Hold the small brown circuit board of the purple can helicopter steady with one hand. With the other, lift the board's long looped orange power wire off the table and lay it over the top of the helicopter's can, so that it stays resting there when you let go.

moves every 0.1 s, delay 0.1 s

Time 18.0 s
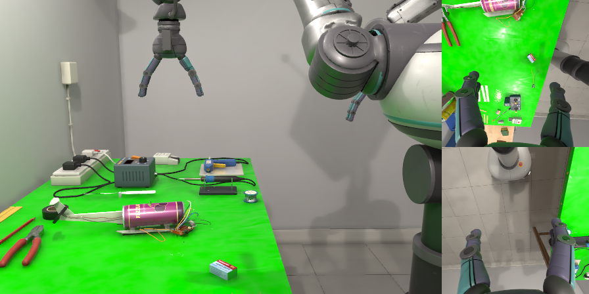C512 R583528465500600500400500500083t500450596i508549597m492549597e626457443 L480511424500600500600500500083t500550596i508451597m492451597e532452436

hold
R497501499498509504500t500504500i500496500m500496500 L500501505501494501500t500496500i500504500m500504500
R492503497496524510500t500507500i500493500m500493500 L499504512503485502500t500495500i500505500m500505500
R489504497494533513500t500510500i500490500m500490500 L499505516505479502500t500495500i500505500m500505500
R488504496494534514500t500511500i500490500m500490500 L499505517505477503500t500495501i500504501m500504501
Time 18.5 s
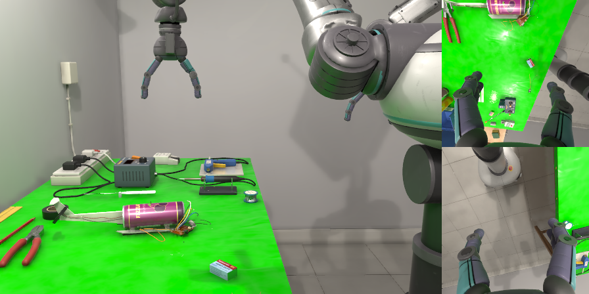C512 R580529464487599497405489530074t500457596i508542597m492542597e627457444 L479512429497600504598502520079t500545596i508456597m492456597e532454439

R488504496494534514500t500507501i500497501m500497501 L499505518505477503500t500480502i500515502m500515502
R488504496493535514500t500518501i500486501m500486501 L499506518505478502500t500498500i500502500m500502500
R488505496493535514500t500496499i500499499m500499499 L499506518505478502500t500488501i500510501m500510501
R488505495494534514500t500497499i500499499m500499499 L499505518505477503500t500510498i500493498m500493498e508511513
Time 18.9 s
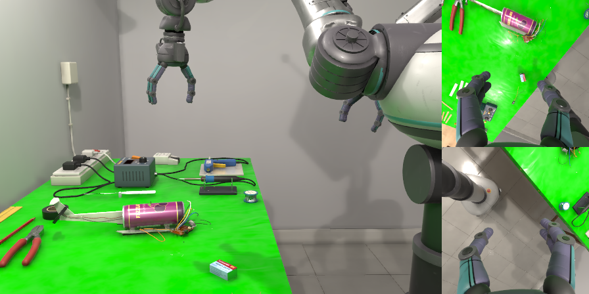C512 R574531463465594500438477575051t500470598i508532598m492532598e627456442 L479515437491599509585503552062t500536598i508463598m492463598e535457443

R488504495494534514500t500495499i500503499m500503499 L499505517505477503500e509512514
R487504495494535514500t500512499i500490499m500490499 L499505517505478503500e509512512
R487505495494535514500t500529495i500477497m500477497 L499505518505478503500
R487505495494534514500t500505500i500497500m500497500 L499505518505478503500
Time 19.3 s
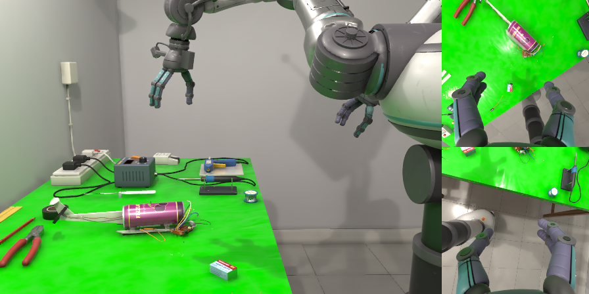C512 R568533461449585515491477597040t500475596i508526597m492526597e623455439 L478517445483598512562501578075t500544596i508457597m492457597e539463449

R486505495493533514500t500490500i500509500m500509500 L500505518505478502500
R485505495491531516500 L500505518505477502500
R482507494488526520500 L499506518505477503500
R477509493484519524500 L499506518505478503500
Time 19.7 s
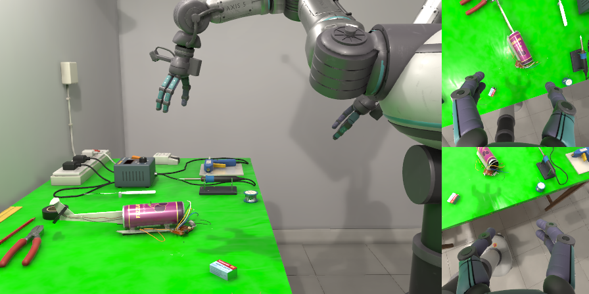C512 R561536458439574529540496592056t500466596i508533597m492533597e618458441 L478520453475596512531496595076t500544596i508457597m492457597e543468453

R473510493482514528500i500501500m500501500 L499505518505478503500e508517510
R472510492482511530500 L499505518505477503500e508518510
R472510491481510531500e513569534 L499506518505477502500e507517508
R471511491481511531500e508576522 L500505518505478502500
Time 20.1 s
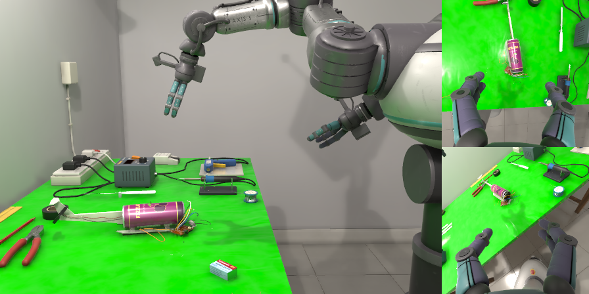C512 R548540455417549525548542577058t500465596i508534597m492534597e624483458 L477523461467594509498490599076t500544596i508457597m492457597e546476457

R479509493486508523500e503558510 L500504512504483502500
R492504497494504510500e501527502 L500502505
Re500507500
R500500499
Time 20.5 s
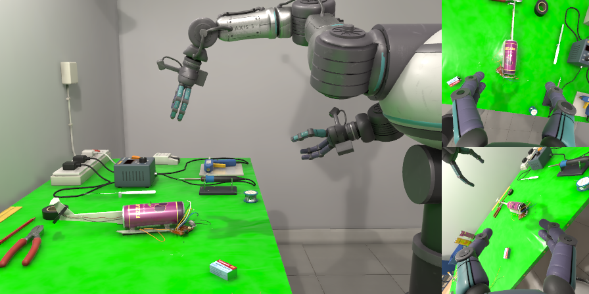C512 R542542453410534527543561567058t500465596i508534597m492534597e625499461 L477524465464593507483486598076t500544596i508457597m492457597e547479458

hold
hold
hold
R500504499 L500503500
R500510499e500510500 L500509500e500508500
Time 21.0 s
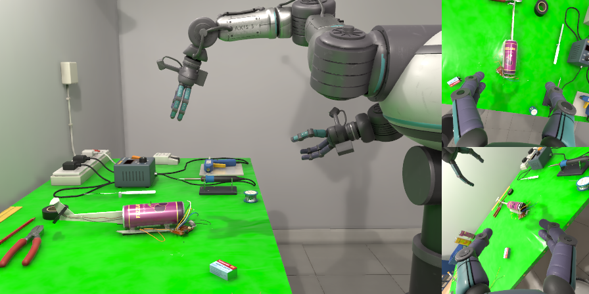C512 R542542453410534527543560567058t500465596i508534597m492534597e625499461 L477524465464593507483486598076t500544596i508457597m492457597e547479458

R500515500e500516500 L500515499e500516500
R500520500e500520500 L500520499e500521500
R500525500e500524500 L500525500e500523501
R500525500e500524500 L500524500e500521501
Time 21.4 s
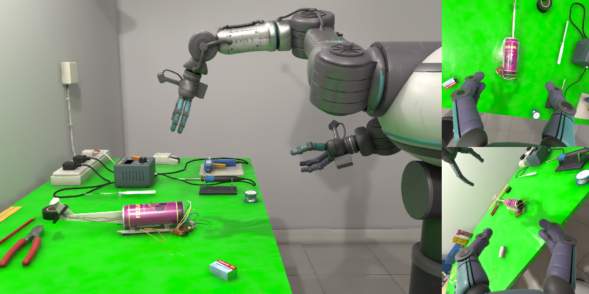C512 R542552453410534527543560567058t500465596i508534597m492534597e625508461 L477533465464593507483486598076t500544596i508457597m492457597e547488459

R501519500e500519500 L500519500e500518500
R501517499e501518500 L500518499e500518500
R500517500e500518500 L500518499e500518500
R500517500e500517500 L500517500e500518500
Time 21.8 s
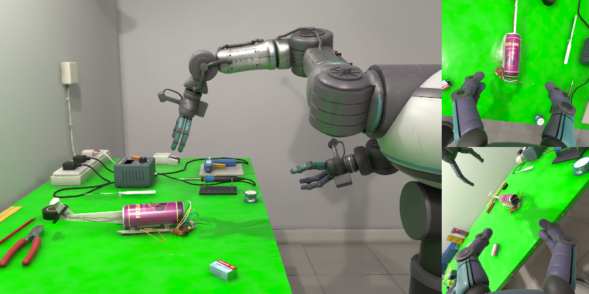C512 R542560453410534527543560567058t500465596i508534597m492534597e625517461 L477542465464593507483486598076t500544596i508457597m492457597e547496459

R500518500e500518500 L500518500e500518500
R500518500e500518500 L500517500e500518500
R500518500e500518500 L500518500e500518500
R500517499e500517500 L500517500e500518500
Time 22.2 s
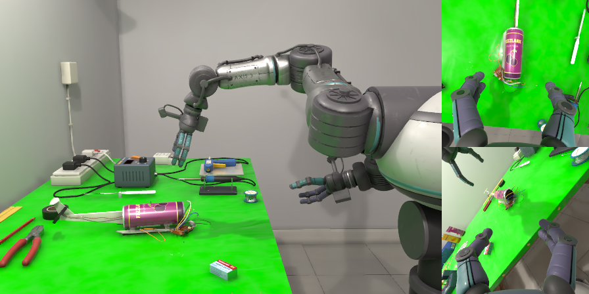C512 R542569453410534527543560567058t500465596i508534597m492534597e625525461 L477550465464593507483486598076t500544596i508457597m492457597e547504459

R500517499e500517500 L500516500e500518500
R500518500e500518500 L500517500e500518500
R500518500e500518500 L500518499e500518500
R500517500e500518500 L500518499e500518500
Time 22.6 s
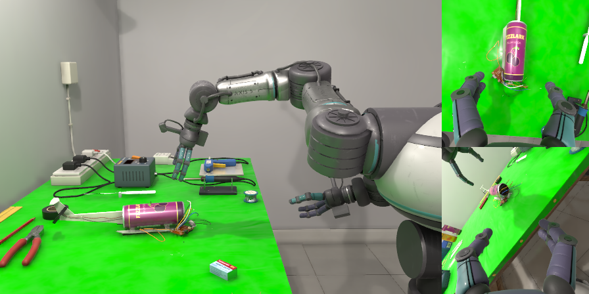C512 R542577453410534527543560567058t500465596i508534597m492534597e625533461 L477558465464593507483486598076t500544596i508457597m492457597e547512459

R500516500e501517500 L500516500e500517499
R500512500e501513500 L500512500e501517499
R500506500e500506500 L500506500
hold
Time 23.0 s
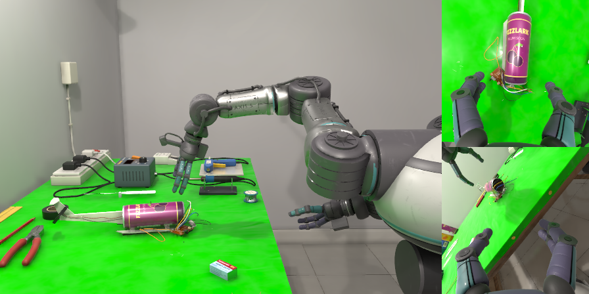C512 R542582453410534527543560567058t500465596i508534597m492534597e625538461 L477564465464593507483486598076t500544596i508457597m492457597e547519459

hold
hold
hold
L500513502t500501500i500499500m500499500
L500525504
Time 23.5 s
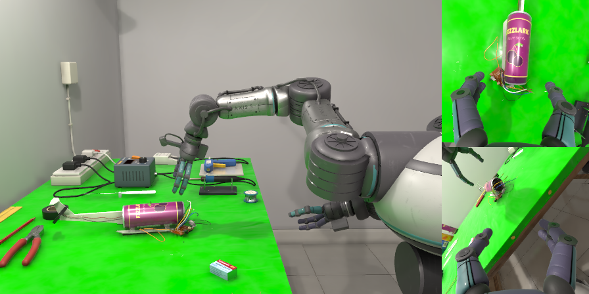C512 R542582453410534527543560567058t500465596i508534597m492534597e625538461 L477564465464593507483486598076t500544596i508457597m492457597e547520459

L500528505
L500528505t500498500i500501500m500501500
L499524505
L498520503
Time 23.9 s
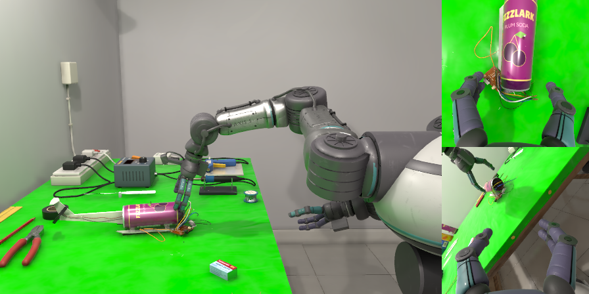C512 R542582453410534527543560567058t500465596i508534597m492534597e625538461 L477577467464593507483486598076t500544596i508457597m492457597e546525460

L498517501i500501500m500501500e496511502
L497513501t500499500i500502500m500502500e497511502
L498507500t500496500i500506500m500506500
Lt500496500
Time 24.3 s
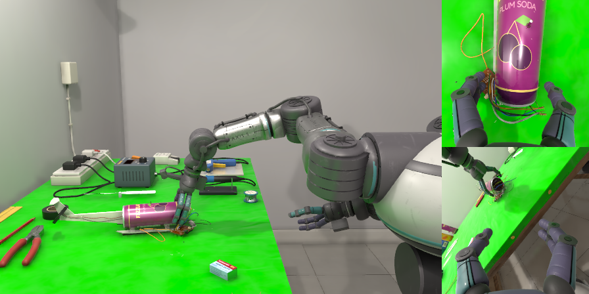C512 R542582453410534527543560567058t500465596i508534597m492534597e625538461 L475583468464593507483486598073t500542596i508458597m492458597e544529461

Lt500496500i500506500m500506500
Li500506500m500506500
Lt500498500i500506500m500506500
Lt500498500i500506500m500506500
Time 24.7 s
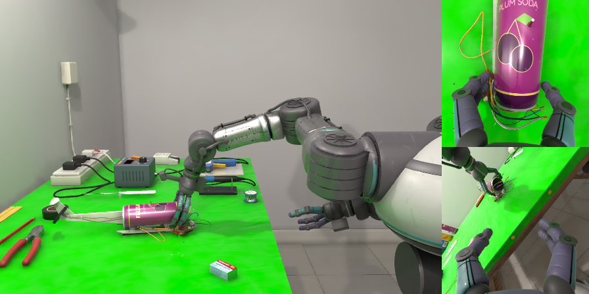C512 R542582453410534527543560567058t500465596i508534597m492534597e625538461 L475584468464593507483486598062t500538596i508466596m492465596e544529461

Lt500497500i500506500m500506500
Lt500497500i500506500m500506500
Lt500496500i500505500m500506500
L500500500t500499500i500505500m500505500
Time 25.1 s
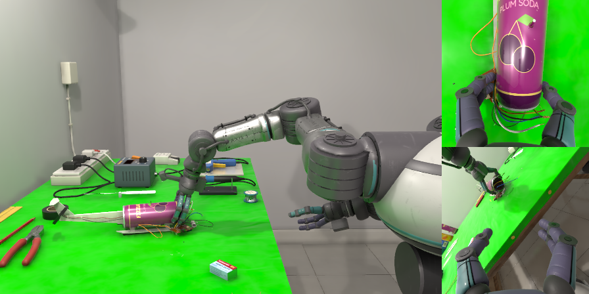C512 R542582453410534527543560567058t500465596i508534597m492534597e625538461 L475584468464593507483486598053t500536596i508472596m492471596e544529461

Lt500501500i500501500m500505500
Lm500505500
Lm500505500
Lt500499500m500505500
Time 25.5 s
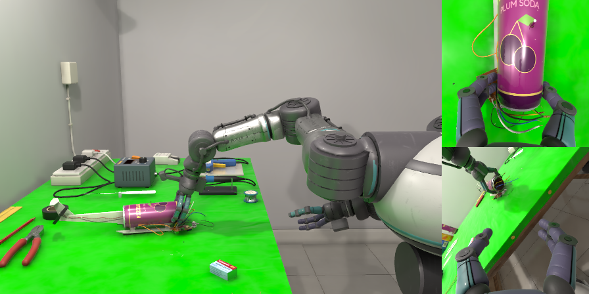C512 R542582453410534527543560567058t500465596i508534597m492534597e625538461 L475584468464593507483486598053t500538596i508473597m492474597e544529461

Lm500505500
Li500499500m500505500
Lm500505500
Lm500505500
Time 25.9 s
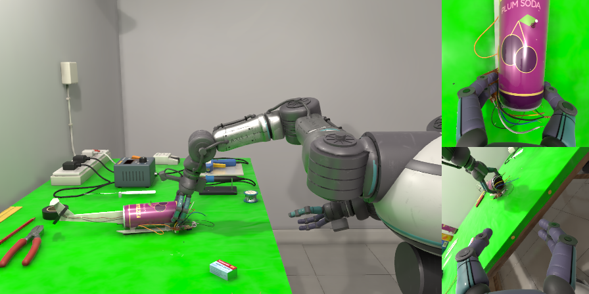C512 R542582453410534527543560567058t500465596i508534597m492534597e625538461 L475584468464593507483486598053t500538596i508473597m492475597e544529461

Lm500505500
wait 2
Lm500505499
hold
Lt500492500i500502500m500502499
Lt500488500i500505500m500505499
Lt500486500i500506500m500507499
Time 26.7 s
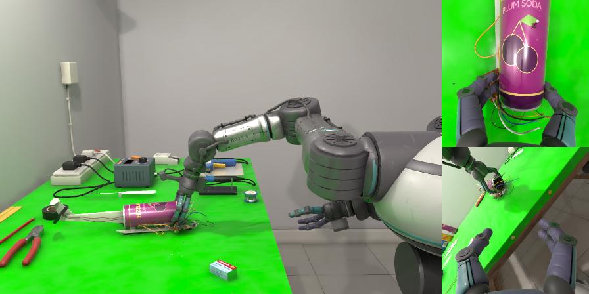C512 R542582453410534527543560567058t500465596i508534597m492534597e625538461 L475584468464593507483486598052t500537596i508473597m492475597e544529461

hold
hold
hold
R500501499498500501500 L501500500
R499505500491502505500 L508500500
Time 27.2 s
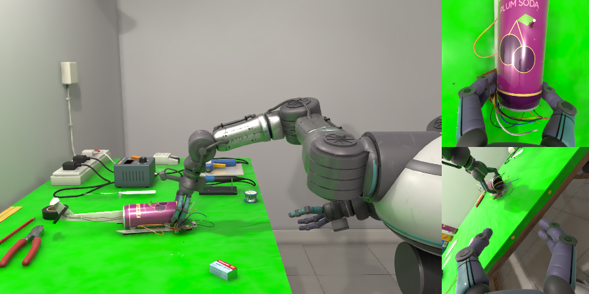C512 R542582453410534527543561567058t500465596i508534597m492534597e625539461 L475584468464593507483486598049t500535596i508474597m492474597e544529461

R497508500483504510500 L516500500500499500500
R496510500480505512500 L524500500
R496511500480506512500 L529500500
R496511501479506512500 L532500501500499500500
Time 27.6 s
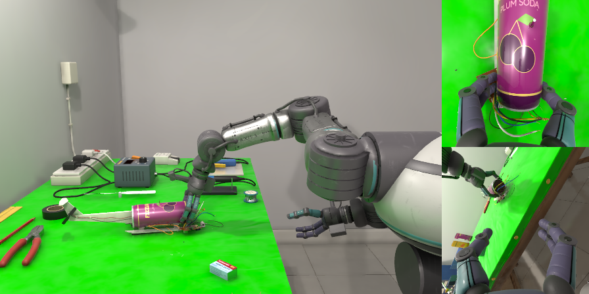C512 R541586453407527524536581547058t500465596i508534597m492534597e629554460 L484584468464593507482486597049t500535596i508474597m492474597e554528461

R496511501479505513500 L533500501
R496510500480505513500 L533500500500499500500e526486490
R496510500479505512500 L533500499e515466485
R496510500479505512500 L533500500500499500500e507457481
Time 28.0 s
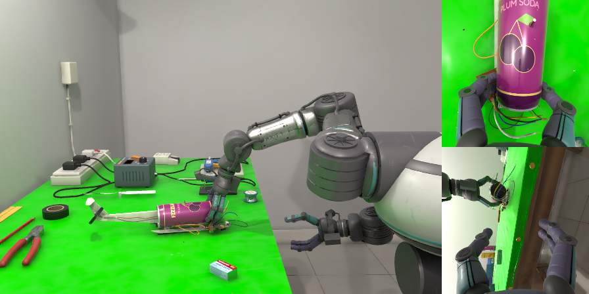C512 R539591454405517525521597515058t500465596i508534597m492534597e633571453 L498584468464593506481486597049t500534596i508474597m492475597e565520456

R496510500481505511500 L534500501e504461480
R498507500489503507500 L532500501e503471482
R500502500496501502500 L529500501e503478485
L524500501e502484488
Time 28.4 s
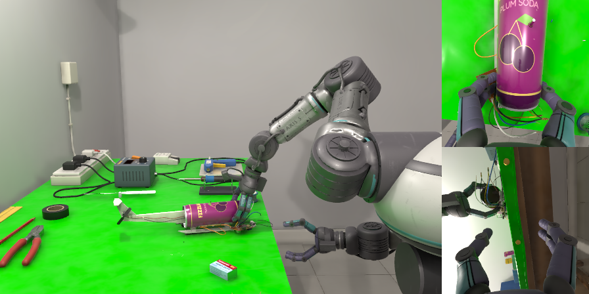C512 R538594454404510527508599492058t500465596i508534597m492534597e633580447 L512584468463593506481486597049t500534596i508473597m492475597e567506448

L519500500501499499500e502489491
L510500500t500494501i500501500m500503500e501495495
L503500500t500501501i500493501m500494501e500498499
Lt500506500i500488500m500487500
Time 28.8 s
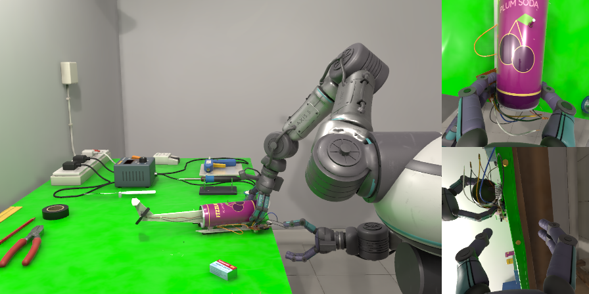C512 R538594454404511527509599492058t500465596i508534597m492534597e633579447 L519584469464593506480485597050t500534596i508473597m492474597e567503445

Li500488499m500487499
Lt500505500i500492499
Li500497499m500496499
Lt500501500i500499500
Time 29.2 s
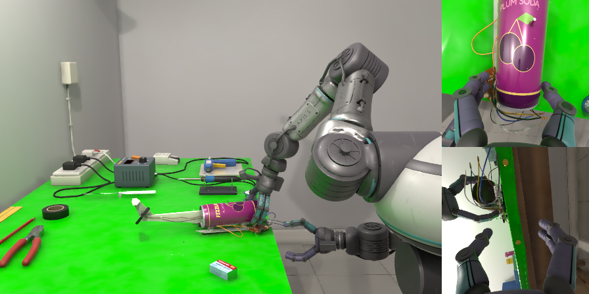C512 R538594454404511527509599492058t500465596i508534597m492534597e633579447 L519584469464593506480486597067t500540596i508461597m492461597e567503446

hold
hold
L501498500t500497500i500502500m500502500
L503491499499501500500t500498500i500501500e500493493
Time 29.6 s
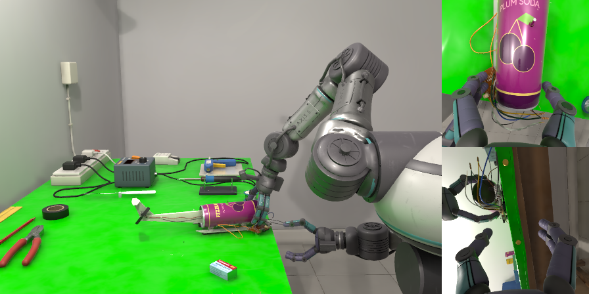C512 R538594454404511527509599492058t500465596i508534597m492534597e633579447 L519583469464593506480486597067t500540596i508461597m492461597e567503445

L505482498499503500500t500493501i500505501m500505501e499485486
R500500499 L504477497498507499500t500500499i500501500m500502500e496480482
L500476495497513498500t500497500i500504500m500504500e490478481
L492482487496519497500t500496500i500507500m500506500
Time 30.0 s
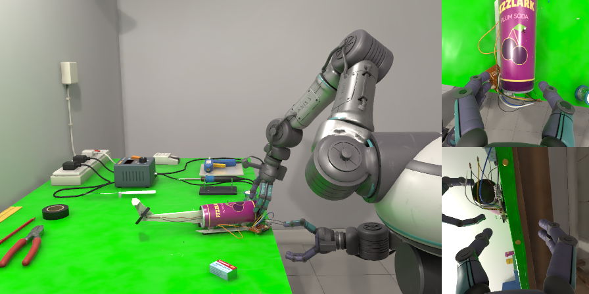C512 R538594454404511527509599492058t500465596i508534597m492534597e633579447 L520574467466594507491489599061t500536596i508464597m492465597e565495438

L484491479495523496500t500492500i500510500m500509500
L480497475494525495500t500491500i500511500m500511500
L480501475495526495500t500492500i500511500m500512500
L483507478496523496500t500494500i500512500m500512500
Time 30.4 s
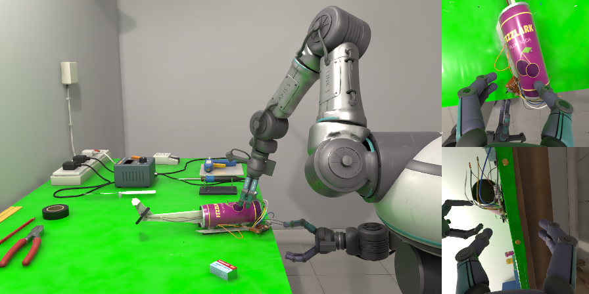C512 R538594454404511527509599492058t500465596i508534597m492534597e633579447 L513572457476597511528496596041t500527596i508475597m492476597e548486430

L487513481496519497500t500495500i500512500m500512500
L490517484496517498500t500494500i500506500m500505500
L492519487496515498500t500492500i500505500m500505500
L496512493498508499500t500495500
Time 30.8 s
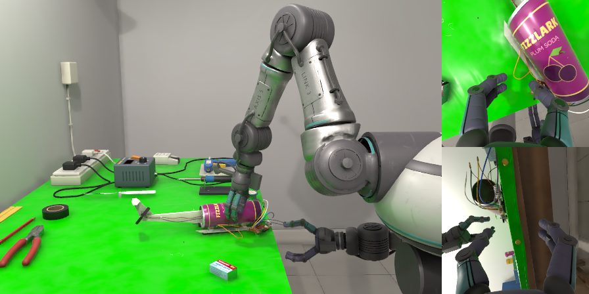C512 R538594454404511527509599492058t500465596i508534597m492534597e633579447 L508579450484598510552500585025t500521596i508485597m492485597e533487429

L499503498t500494500
L500500499500500500500t500497499i500503499m500502499
Lt500493498i500506498m500506498
R498500501 Lt500497500i500501500m500501500
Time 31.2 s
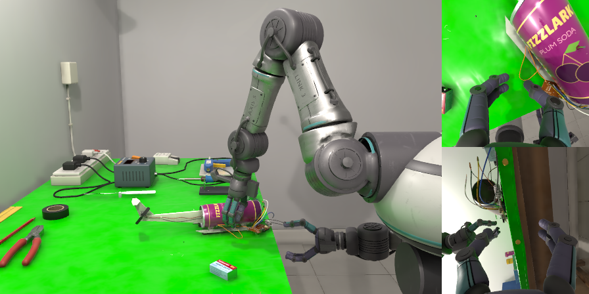C512 R538594454404511527509599492058t500465596i508534597m492534597e633579447 L508580449484598510554500584015t500515596i508488596m492488596e532488429

R491499505 Li500499500m500499500
R483499509501501501500t500502500i500498500m500498500 Lt500501501m500497501
R479499509t500505500i500497500m500497500
R479500508t500509500i500494500m500494500
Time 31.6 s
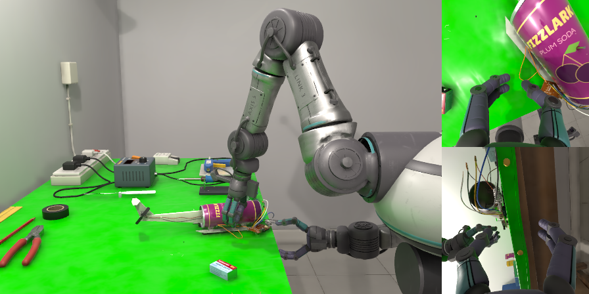C512 R531594457405510528508599492055t500467596i508533597m492533597e627579446 L508580449484598510554500584015t500513596i508488596m492488597e532488429

R481501507t500502500i500498500m500498500
R483501505t500501500i500498500m500498500
R486501504t500504500i500494500m500494500
R489501503t500499500i500501500m500501500
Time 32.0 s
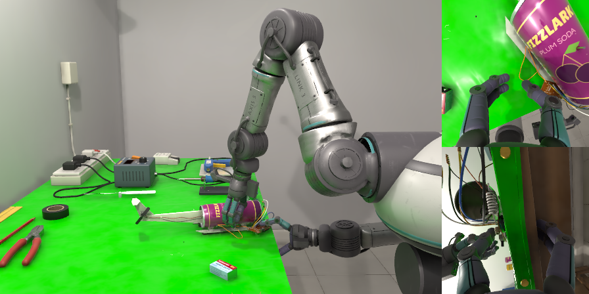C512 R524594459405510528508599492047t500471596i508529597m492529597e619579443 L508580449484598510554500584015t500514596i508487596m492487597e532488429

R494500501i500501500m500501500
hold
hold
Rt500501500i500498500m500498500
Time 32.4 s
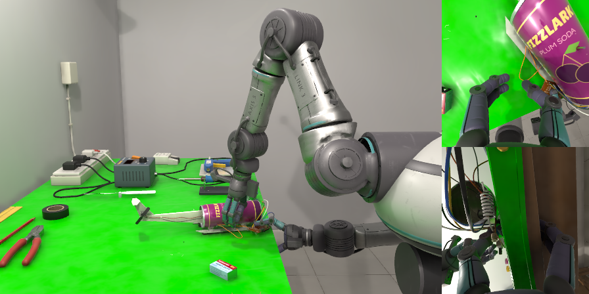C512 R522594460405510528508599492049t500470596i508530597m492530597e617579442 L508580449484598510554500584015t500514596i508487596m492487597e532488429

Rt500504500i500495500m500495500
hold
Rt500504500i500495500m500495500
Rt500504500i500495500m500495500
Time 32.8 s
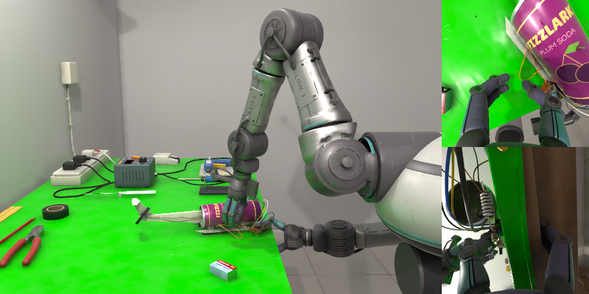C512 R522594460405510528508599492041t500473596i508525597m492525597e617579442 L508580449484598510554500584015t500514596i508487596m492487597e532488429

Rt500505500i500495500m500495500
Rt500505500i500495500m500499500
Rt500505500i500500499m500501500
Rt500501500i500499500m500499500
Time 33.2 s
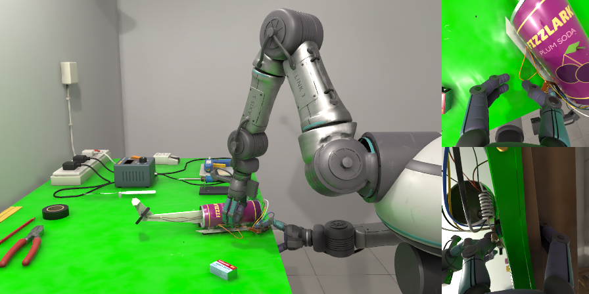C512 R522594460405510528508599492036t500478597i508524597m492525597e617579442 L508580449484598510554500584015t500514596i508487596m492487597e532488429

Rt500506498i500495499m500495499
Rt500510497i500491499m500491499
Rt500512496i500490498m500490498
Rt500511497i500490498m500490498
Rt500511497i500490498m500490498
hold
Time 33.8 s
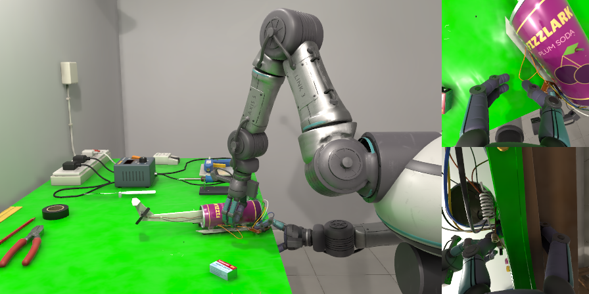C512 R522594460405510528508599492033t500479596i508523597m492524597e617579442 L508580449484598510554500584015t500514596i508487596m492487597e532488429

Ri500490498
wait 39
L498506504500503500500
L496512507500506500500
Ri500489498 L496514507500506500500
L497513505500504500500
